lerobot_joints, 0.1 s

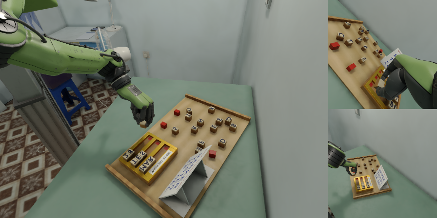R joints -50 61 120 -77 101, 203 -475 921, -18 -15 -97, 52 -86 3, 7, tips 15 31 124, 16 63 125, 6 44 65, -10 41 57. Torso joints 861. Base. Camera 46 -919 1361, 37 67 -64, 84 -54 -8
{"j1.pos": -50.1, "j2.pos": 60.5, "j3.pos": 120.0, "j4.pos": -76.6, "j5.pos": 100.8, "grip.pos": 7, "thumb_x.pos": 14.8, "thumb_y.pos": 31.4, "thumb_z.pos": 123.7, "index_x.pos": 15.7, "index_y.pos": 63.0, "index_z.pos": 124.9, "middle_x.pos": 6.5, "middle_y.pos": 44.0, "middle_z.pos": 65.4, "ring_x.pos": -9.8, "ring_y.pos": 40.9, "ring_z.pos": 57.0, "t1.pos": 861.1, "forward.pos": 0.0, "left.pos": 0.0, "turn_left.pos": 0.0}

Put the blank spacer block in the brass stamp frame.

{"j1.pos": -57.2, "j2.pos": 64.7, "j3.pos": 118.8, "j4.pos": -75.4, "j5.pos": 111.9, "grip.pos": 0, "thumb_x.pos": 16.0, "thumb_y.pos": 46.7, "thumb_z.pos": 119.0, "index_x.pos": 17.6, "index_y.pos": 48.3, "index_z.pos": 119.5, "middle_x.pos": 6.5, "middle_y.pos": 45.0, "middle_z.pos": 63.4, "ring_x.pos": -9.8, "ring_y.pos": 41.1, "ring_z.pos": 56.5, "t1.pos": 860.9, "forward.pos": 0.0, "left.pos": 0.0, "turn_left.pos": 0.0}
